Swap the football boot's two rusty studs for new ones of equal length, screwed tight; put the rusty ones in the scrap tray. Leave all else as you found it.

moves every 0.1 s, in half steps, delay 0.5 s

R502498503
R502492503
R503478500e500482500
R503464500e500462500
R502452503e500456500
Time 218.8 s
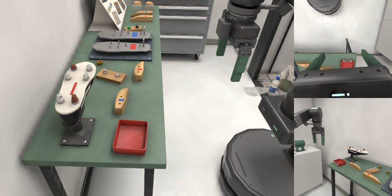C541 R552583379500600500507500400110e634549416

R502450503e497460500
R501452502e499462498
R503462500e500460500
R501478502e504464502
Re504482502
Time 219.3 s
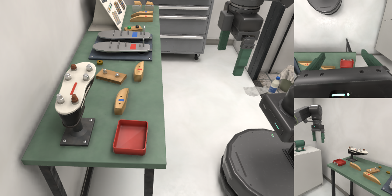C541 R553578379500600500507500400110e634545415

hold
R504498502
hold
hold
B503500500
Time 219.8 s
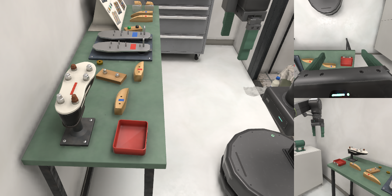C541 R552568378500600500507500400110e634534415

B511500498
B521500496
B532501495
B542501494
B550501492
B556501490
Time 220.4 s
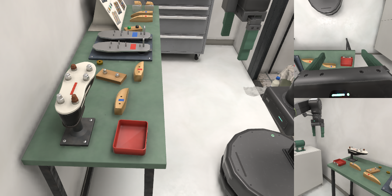C541 R552568378500600500507500400110e633534416

B561501490
B564501490
B566500489
B566500489
B564501490
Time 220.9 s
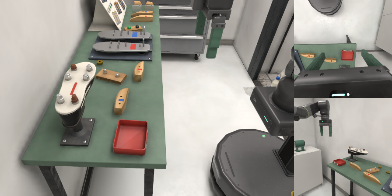C541 R532568380500600500504500400110e614533416

B559501490
B554501491
B547501492
B539501494
B530500495
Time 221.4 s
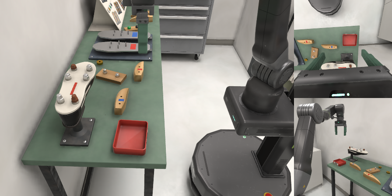C541 R494568385500600500500500400110e577534417

B520500497
hold
hold
hold
hold
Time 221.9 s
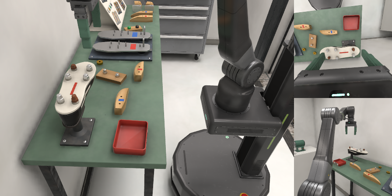C541 R463569389500600500497500400110e548533419

hold
hold
hold
R498514490502520499500
R490534475502542496460
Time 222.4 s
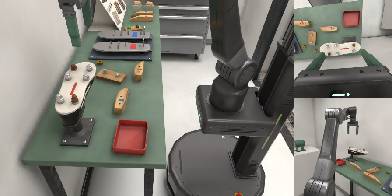C541 R459568390500600500497500400110e543533419

R484554460502562499460
R481562452500576503460
R484560453500574503500
R487552460498564504460
R489538471498550504460
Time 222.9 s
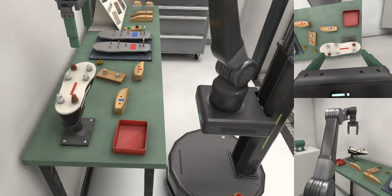C541 R458570390501600501490501400110e542534419

R495524482498534501476
R498512490498518501500
hold
hold
hold
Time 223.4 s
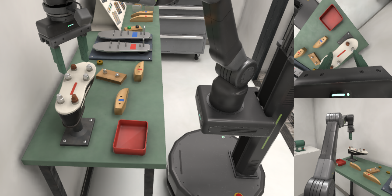C541 R453586377501600501433501426053e538539412

hold
hold
hold
R505496504
hold
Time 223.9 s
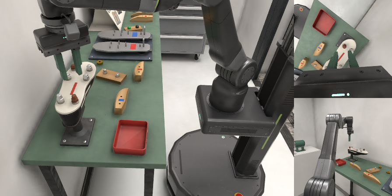C541 R452589374500600500422500438029e537540411

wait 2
R500506503500516500500
R500512503500534500500
R498520501500550500500
R497524502500562500500
R497528502500570500500
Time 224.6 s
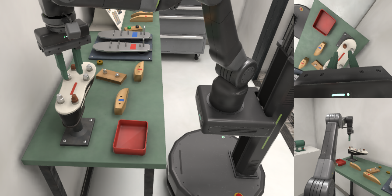C541 R452589375500600500422500438029e537540411

R497528502498574501500
R498528504500572500500
R497526502500570500500
R497524502500560500500
R498518501498550501500
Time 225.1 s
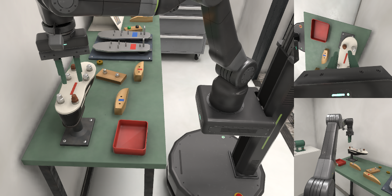C541 R451594375500600500403500476029e536540411

R500512503498538501500
R500508503500526500500
R501504502500514500500
hold
hold
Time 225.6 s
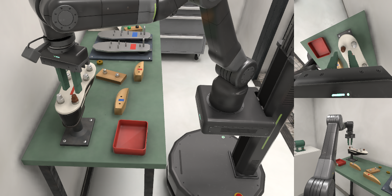C541 R449602375500600500408500539029e535541410

hold
R501508502500492500500
R503518500500486500500
R504522502500488500500
R504520502
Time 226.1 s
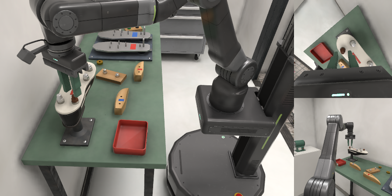C541 R449604375500600500416500554029e535541410

R501516502500498500500
R501512502
R501506502
hold
R502498503500500500471
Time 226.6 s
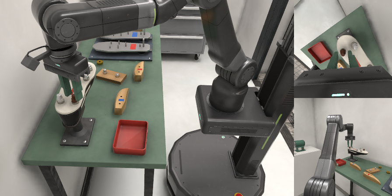C541 R449608375500600500412500547029e535541410

hold
hold
R503498500
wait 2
R501498502
hold
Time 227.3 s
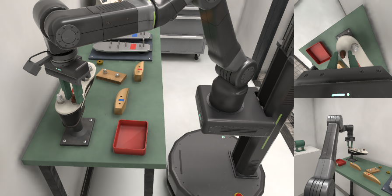C541 R449611375500600500412500547029e534542410

hold
R501498502498452501500
R501498502498404501500
R501498502500390503500
R501498502498388501500
R501498502500388500500
R501498502500388500500
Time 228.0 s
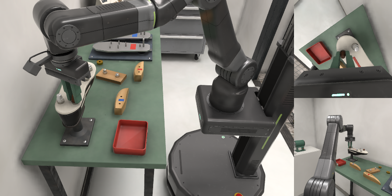C541 R449611375501600500412500547016e534542410

R501498502498388501500
R501498502498388501500
R501498502500390500500
R501498502500390500500
R501498502498388501500
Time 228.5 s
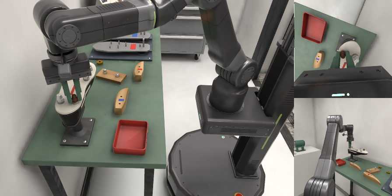C541 R449610375500600500413500451015e534542410

R501498502498388501500
R501498502500388500500
R501498502500388500500
R501498502498388501500
R501498502498388501500
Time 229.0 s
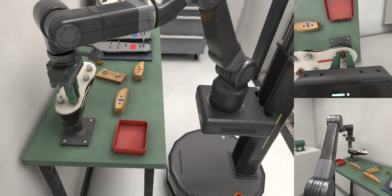C541 R449610375500600500500500400015e534542410

R501498502500388500500
R501498502501388502500
R501498502498390501500
R501498502500390500500
R501498502501388502500
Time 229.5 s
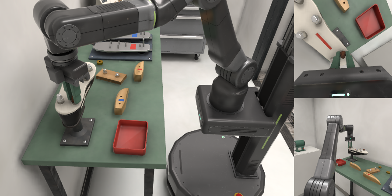C541 R449610375500600500588500453015e534542410

R501498502498388501500
R501498502498388501500
R501498502501388502500
R501498502500388500500
R501498502498396501511
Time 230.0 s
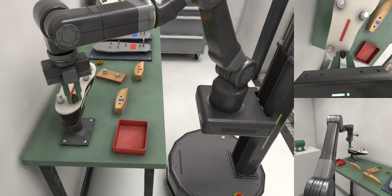C541 R449610375500600500584500554015e534542410

R501498502498436501500
R501498502500478500500
hold
R502498503500508500500
R502496503498550501500
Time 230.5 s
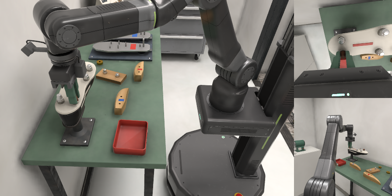C541 R449610375500600500493500600015e534542410

R503498500498592501500
R503498500500610500500
R501498502500614500500
R502498503500614500500
R502498503500614500500
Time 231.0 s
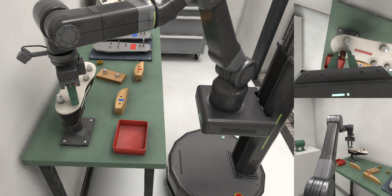C541 R449610375500600500467500594026e534542410

R501498502500614500500
R503498500500614500500
R503498500500614500500
R502498503500614500500
R502498503500614500500
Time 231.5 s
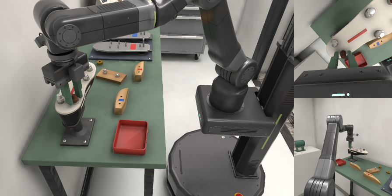C541 R449610375500600500561500579026e535541410

R501498502500614500500
R503498500498614501500
R503498500498614501500
R502496503499612498500
R501498502499612498500
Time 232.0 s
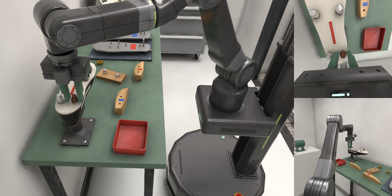C541 R449610375500600500598500482026e535541410

R501500502500614500500
R504498502500614500500
R502498503500614500500
R501498502500614500500
R501498502498614501500
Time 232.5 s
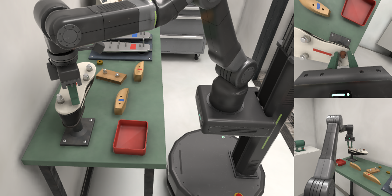C541 R449610375500600500530500405026e535541410

R503498500498614501500
R502498503500614500500
R501498502500606500473
R501498502500566500500
R504498502500522500500
